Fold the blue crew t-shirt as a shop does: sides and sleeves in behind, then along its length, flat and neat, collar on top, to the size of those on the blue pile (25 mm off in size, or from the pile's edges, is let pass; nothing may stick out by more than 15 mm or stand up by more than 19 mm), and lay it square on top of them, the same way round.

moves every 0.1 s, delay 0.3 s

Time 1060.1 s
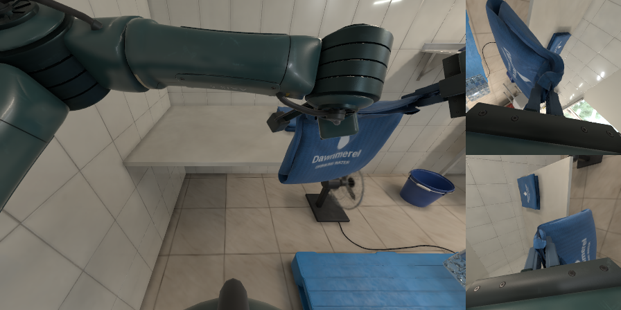C536 R603534349490560579515580441009e633538246 L549534336543549576486420559011e451506303 E500536

R501500499 L500500498
R500500499
hold
hold
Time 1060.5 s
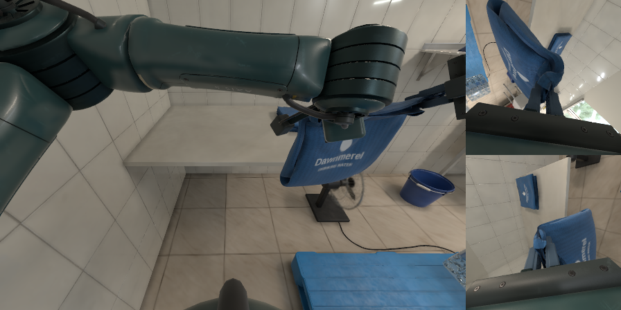C536 R603534348489561579515579441009e633538245 L550535335543549576486421559011e452506302 E500536

hold
hold
hold
hold
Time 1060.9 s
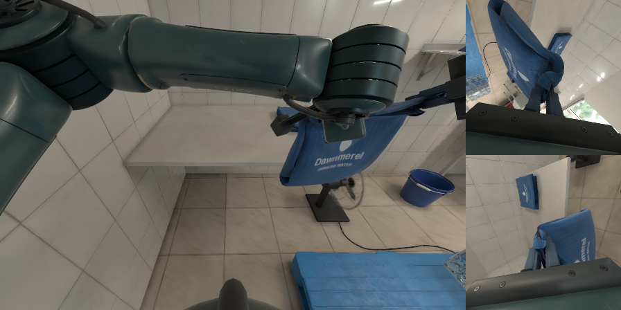C536 R603534348489561579515579441009e633538245 L550535335543549576486421559011e452506302 E500536

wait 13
B502500500
B508500498
L500500501 B515500497
B522500495
B529500494
B535501492
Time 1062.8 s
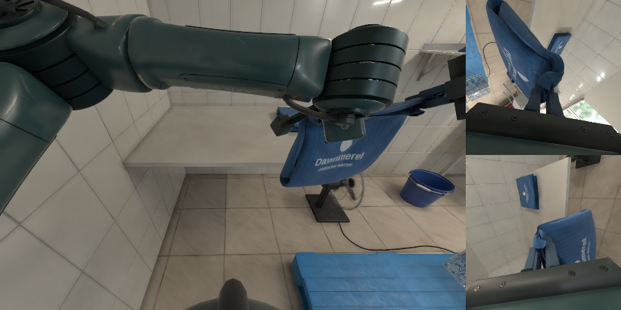C536 R603534348489561579515579441009e633538246 L550535335543549576486421559011e452506304 E500536

B541501491
B547500489
B553500488
B557500487
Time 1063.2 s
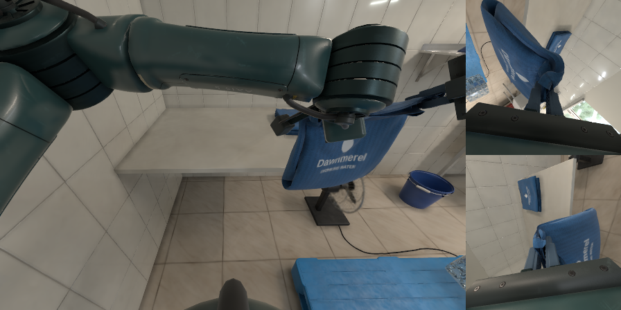C536 R603534348489561579515579441009e633538247 L550535335543549576486421559011e452506305 E500536

B561500487
B565500486
B567501485
B569501484
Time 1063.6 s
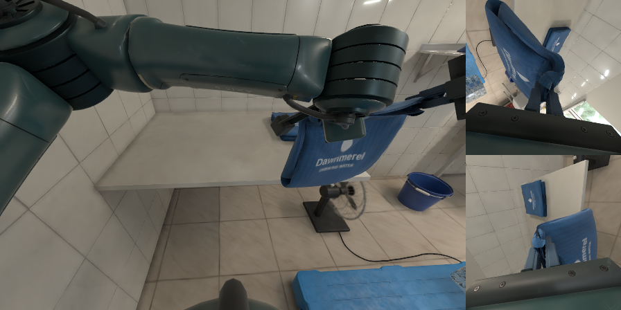C536 R603534348489561579515579441009e633538248 L550535335543549576486421559011e453506306 E500536

B571500484
B571500484
B571500485
B570500485
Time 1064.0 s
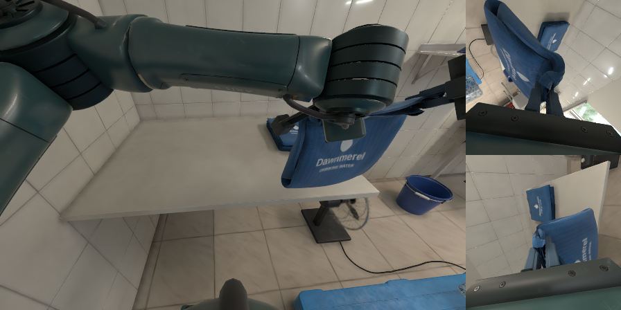C536 R603534348489561579515579441009e633538248 L550535335543549576485421559011e453506307 E500536

B568500485
B566500485
B563500486
B559500487
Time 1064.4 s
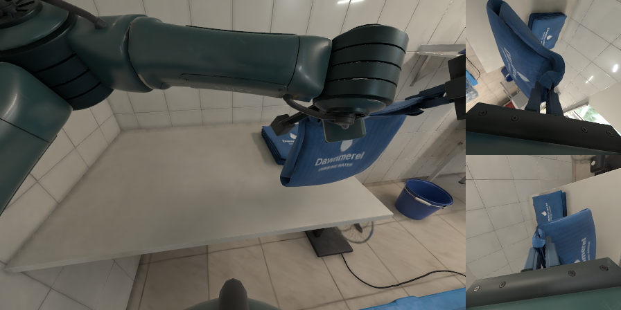C536 R603534348489561579515579441009e633538248 L550535335543549576485421559011e453506306 E500536

B555500488
B550501489
B545501490
B539500491
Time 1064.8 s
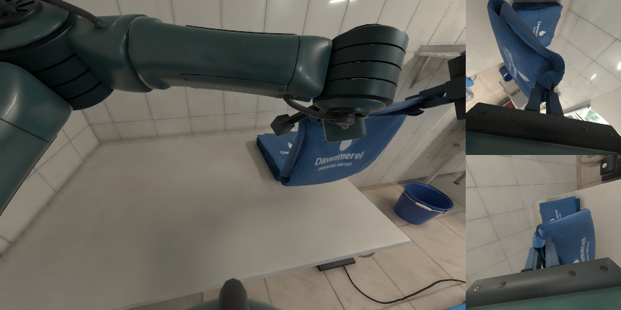C536 R603534348489561578515579441009e633538247 L550535335543549576485421559011e453506305 E500536

B532500492
B525500494
B518500496
B511500498
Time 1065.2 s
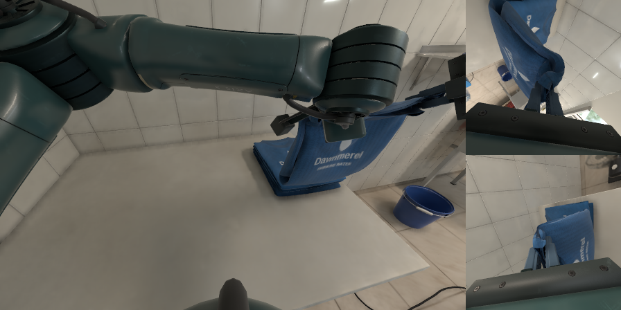C536 R603534348489561578515579440009e633538246 L550535335543549576485421559011e452506304 E500536

hold
hold
B496499501
B491499502
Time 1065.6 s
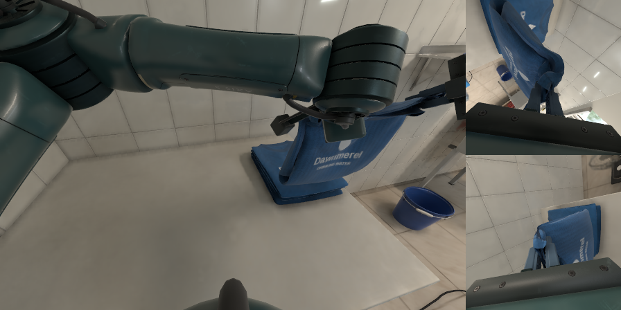C536 R603535348489561578515579441009e633538245 L550535335543549576485421559011e452506302 E500536

B492499502
hold
hold
hold
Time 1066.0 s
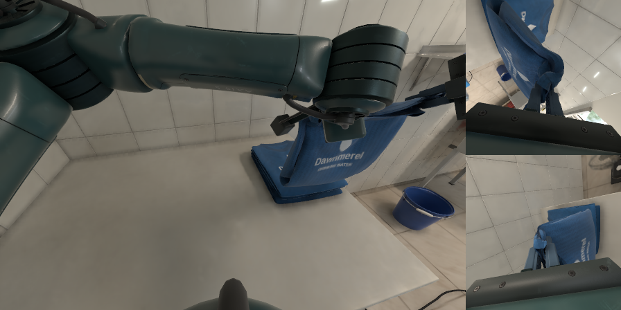C536 R603535348489561578515579441009e633538245 L550535335543549576485421559011e452506302 E500536

hold
hold
hold
hold
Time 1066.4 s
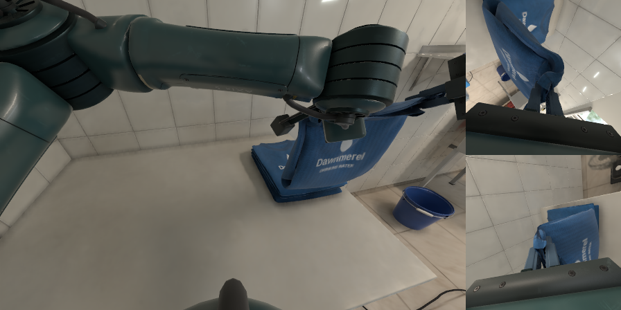C536 R603534348489561579515579441009e633538245 L550535335543549576485421559011e452506302 E500536

L500500500
hold
R500500500
hold
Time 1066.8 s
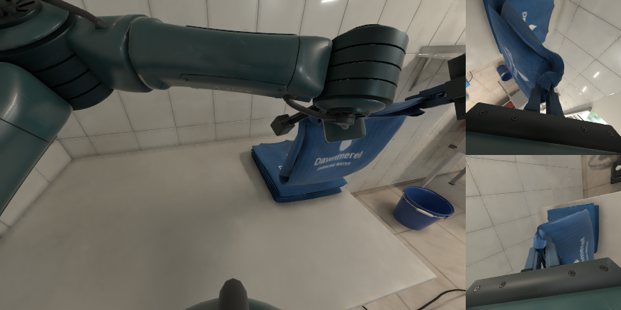C536 R603534348489561579515579441009e633538245 L550535335543549576485421559011e452506302 E500536

hold
hold
hold
hold
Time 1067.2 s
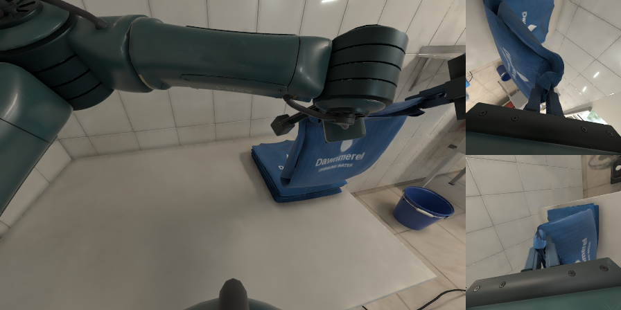C536 R603534348489561579515579441009e633538245 L550535335543549576485421559011e452506302 E500536

B498500501
B495500501
B494500501
B496500501
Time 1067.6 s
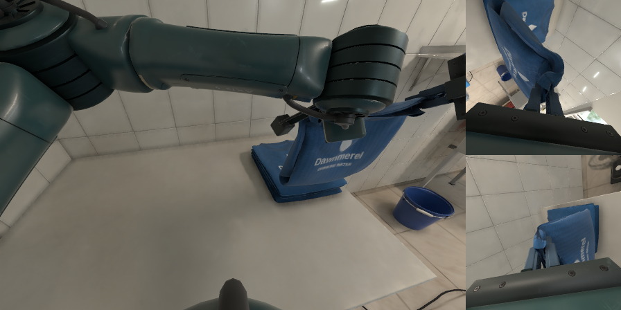C536 R603534348489561579515579441009e633538245 L550535335543549576485421559011e452506302 E500536

B502500500
hold
hold
hold
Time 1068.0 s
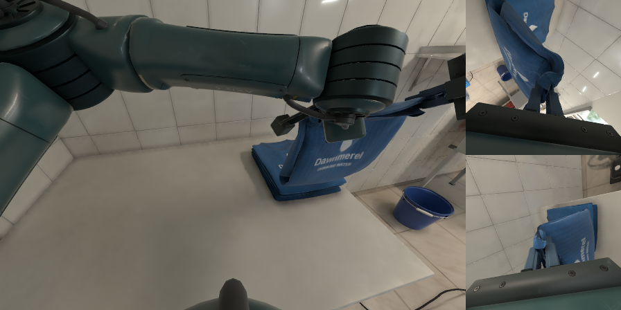C536 R603534348489561579515579441009e633538245 L550535335543549576485421559011e452506303 E500536

hold
hold
hold
hold
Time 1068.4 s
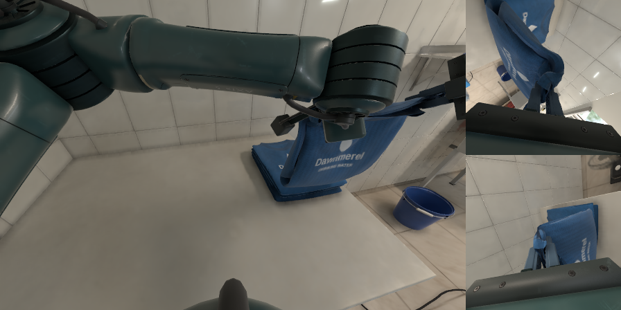C536 R603534348489561579515579441009e633538245 L550535335543549576485421559011e452506302 E500536

hold
R500500500 L500500500
hold
hold
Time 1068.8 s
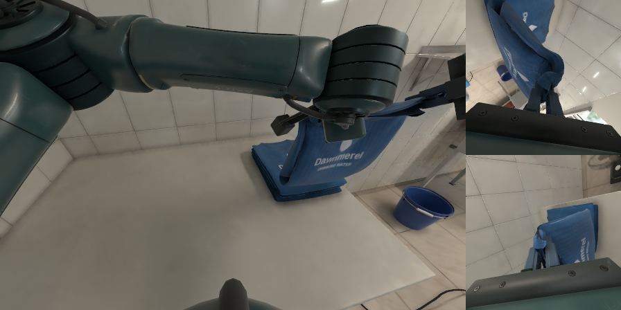C536 R603534348489561579515579441009e633538245 L550535335543549576485421559011e452506302 E500536

hold
hold
hold
hold
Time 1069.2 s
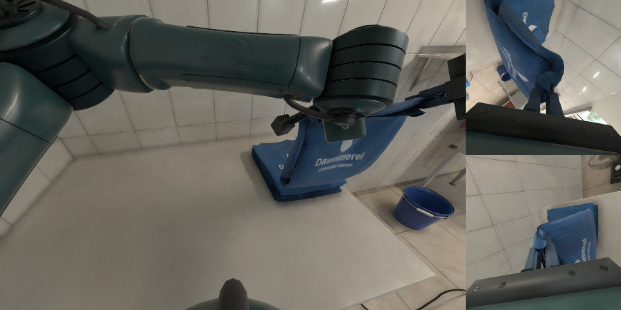C536 R603534348489561579515579441009e633538245 L550535335543549576485421559011e452506302 E500536

E495500
E476503
E446508
E419512
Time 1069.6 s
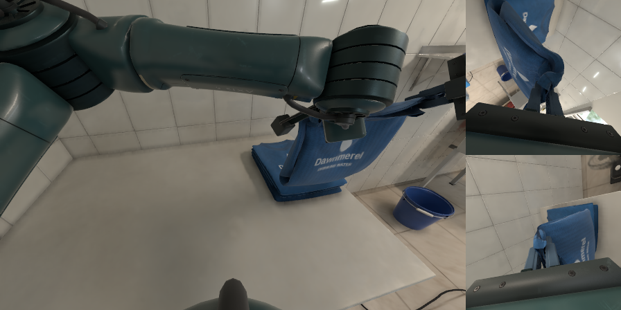C536 R603534348489561579515579441009e633538245 L550535335543549576485421559011e452506302 E500536

E406513
E415512
E443508
hold
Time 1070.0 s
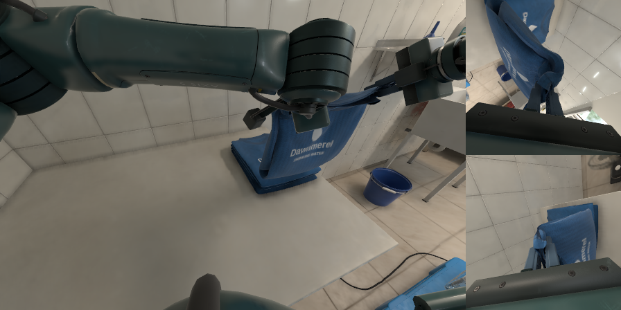C538 R573534370471561574528579446009e626537276 L524534344524549584472421554011e437505290 E487538

hold
hold
hold
hold
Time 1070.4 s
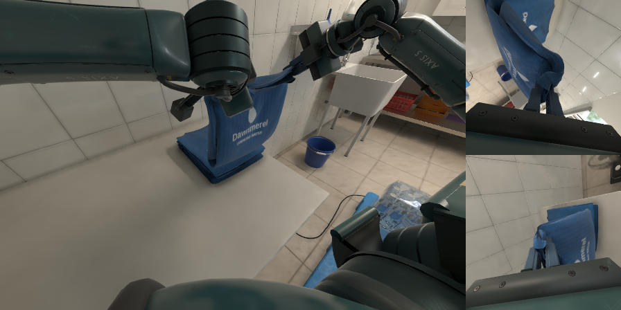C540 R536533384454561565541579454009e611537306 L495533347503549587460421546011e424504273 E472540

hold
L500501500
R500501500
R500503501 L500502500
R501504501 L500503501499500499500
R501504501499500499500 L500504501
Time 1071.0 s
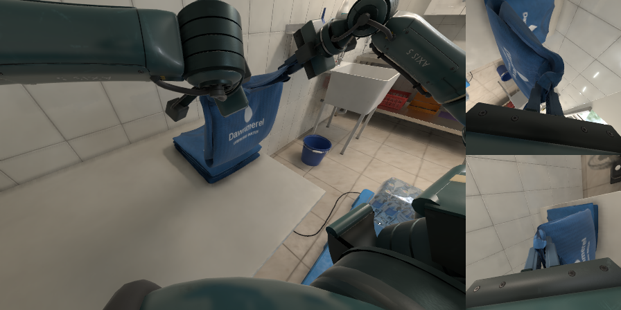C540 R535533384454561564541579455009e610537307 L494534347502549587459421545011e424505272 E472540

R501504502 L500505501
R501505502 L500506502499501500500
R501506502499501499500 L501506502
R501506502 L500506502499500499500
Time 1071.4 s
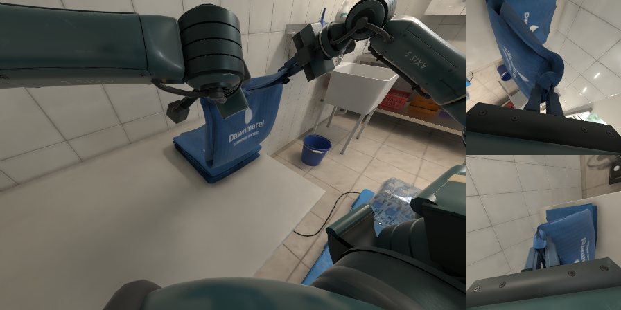C540 R535535385454562564542578454009e610537307 L494535348502550587459421546011e423506273 E472540

R501507502 L500506502
R501507502499501499500 L500506502499501499500
R501507502 L501507502
R501507502499500499500 L500507502499500499500
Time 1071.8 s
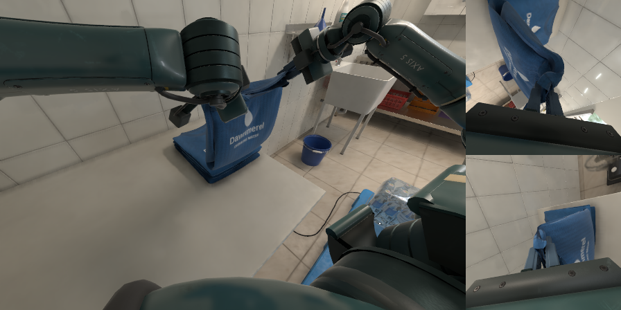C540 R536538385455563564542578453009e610537306 L495538349503551586458422547011e423507274 E472540

R501507502499500499500 L500507502499500499500
R501507502 L500507502
R501507502499501499500 L500507502499501499500
R501506502 L501506502
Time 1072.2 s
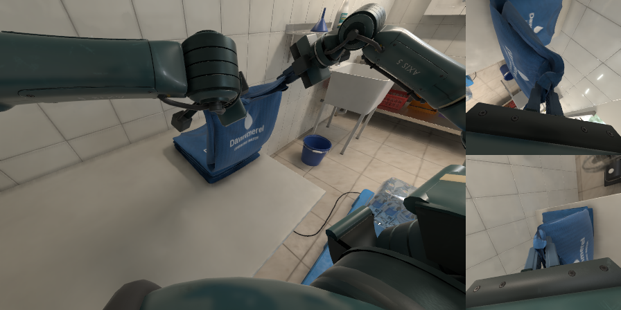C540 R536541386456564563543576452009e610537307 L495541350505552586457424549011e423509275 E472540

R501506502 L500505502499500499500
R501506502499500499500 L500505501
R501505501 L501505501
R500504501 L500504501499501500500
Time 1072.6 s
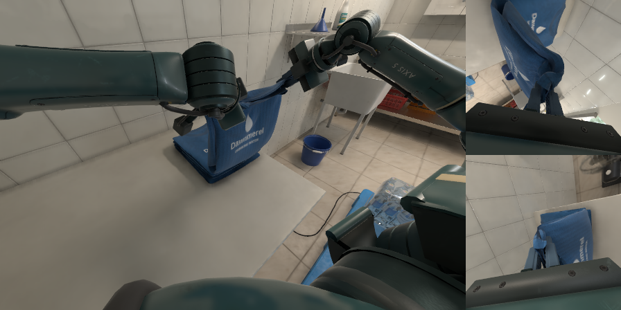C540 R537544387457565563543575451009e610538306 L495544351506553585457425550011e423511275 E472540

R501503501 L500503501
R501502501499501500500 L500502501
R501502501 L500502501
hold
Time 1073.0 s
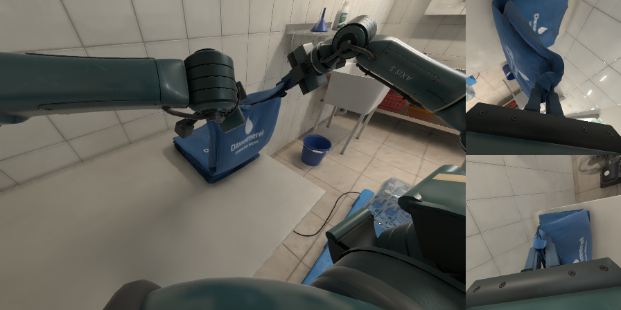C540 R537546388458566562544575450009e610538306 L495546352507553584457425551011e423512276 E472540

R500500500
L500500499
hold
hold
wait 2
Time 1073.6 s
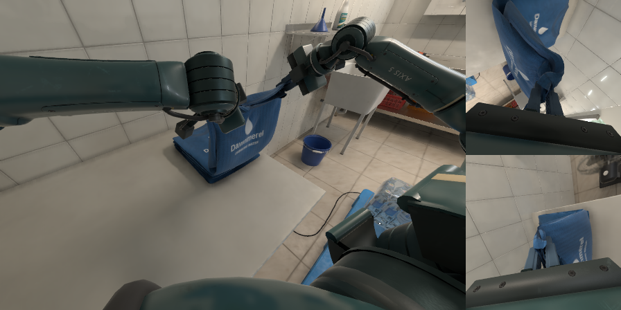C540 R537546388458567562543574449009e610538307 L495547352507553584457425551011e423513276 E472540

L500500499
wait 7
R499502501 L499501501
R498504502 L498503502
R498505503500500499500 L497505503
R498505504 L497505503500500499500
R497504504 L497504503
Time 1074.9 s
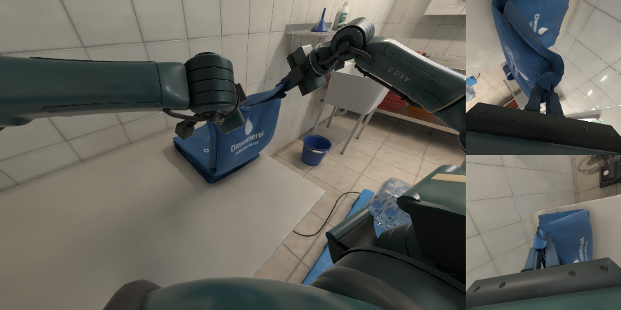C540 R536547388458567562543574449009e610538307 L495547352507553584457425551011e423513276 E472540

R497503504 L497504504
R496503505 L496503505
R495503505 L495503505499500500500
R494503506 L494503506
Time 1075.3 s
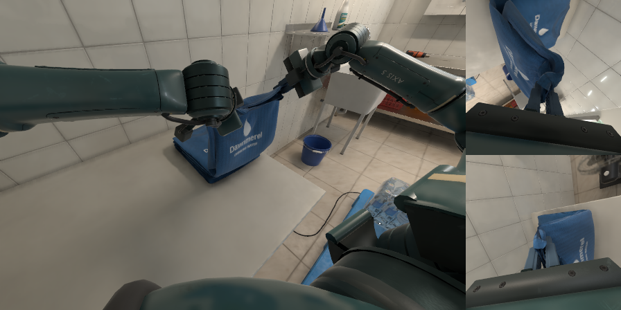C540 R535549390459567562544574449009e609538308 L494549354507553584456426551011e422515276 E472540

R495502507 L494502506
R495502507 L494501507
R493502507499500499500 L493501507499500499500
R493502508 L493502508
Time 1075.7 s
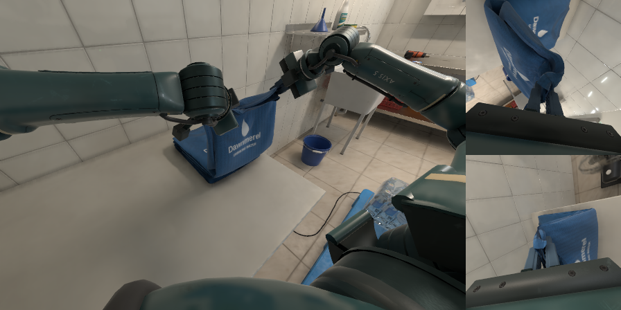C540 R533550393459567562544574449009e607538311 L491550357507554584456426551011e421516277 E472540

R493501508 L493502508
R494502508 L493503508
R494503508500500499500 L493503507499500500500
R493504508499500499500 L493503508
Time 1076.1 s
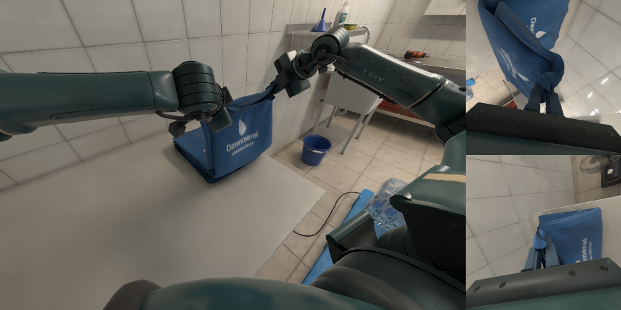C540 R530551396459568561545573449009e604537314 L488551360508554584455427552011e419517277 E472540

R493504508 L493503508
R493504507 L493504508500500499500
R494503507 L493504508
R493504508500500499500 L493504507499500499500
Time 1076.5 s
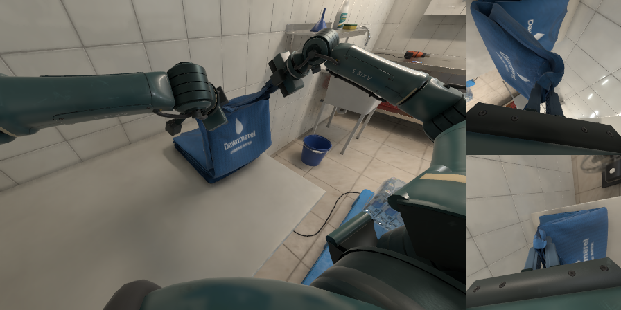C540 R527553400460569560545572448009e601537317 L485553364508555583455427552011e419519277 E472540

R494504508 L493504507
R494505508499500499500 L494505507
R494505508 L494505507
R493505507e493495505 L494505507499500500500
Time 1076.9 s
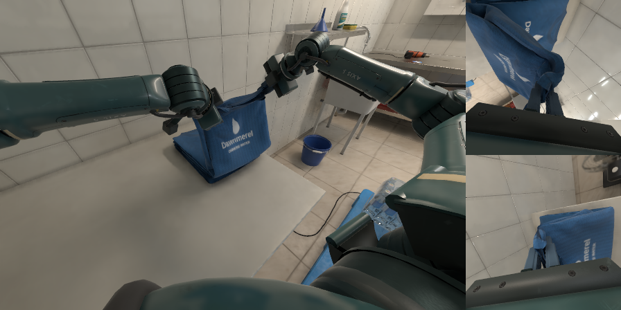C540 R524555403460569560546572448009e598537320 L482554367509556583454429553011e417521277 E472540

R494505507e494496504 L494506507e500501500
R495505506 L494506507
R495507506499501499500 L495506506
R495506506 L495507506499500499500
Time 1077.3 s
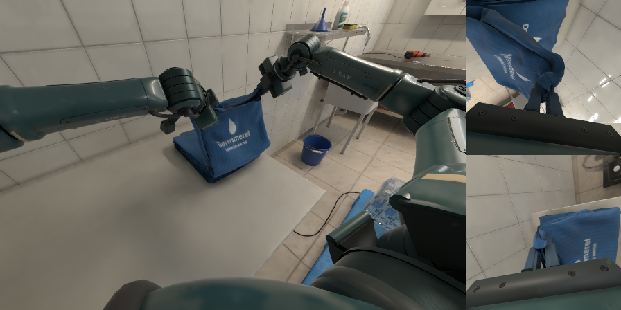C540 R521556406460570560546571447009e595535323 L479557370509556582454429553011e417522277 E472540

R494506506 L494506506
R495506506 L495505505
R496506505 L495506505
R496505505499500499500 L496506504
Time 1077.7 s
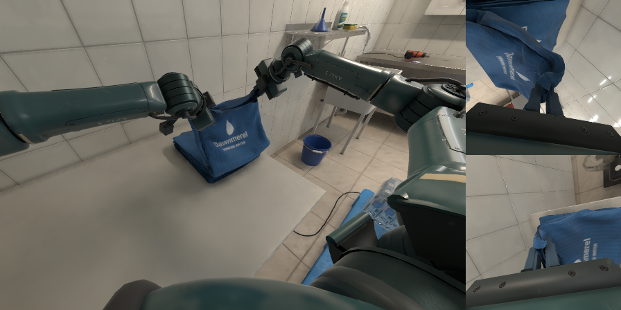C540 R519560409461570560546571446009e592536325 L477559373509557582454430554011e417524278 E472540

R496505505 L496506504499500499500
R497506504 L496505504
R497506504 L497505504
R497505504 L497505503
